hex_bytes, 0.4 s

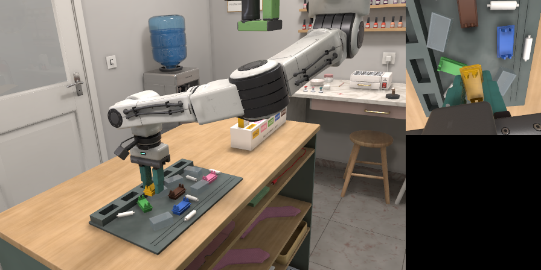R -161 445 818, -1 100 -1, 88 0 -48, 28. Base. Camera 531, -2 35 94, 100 6 0

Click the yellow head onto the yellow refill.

CAC85D7007F6805832FF8800800800
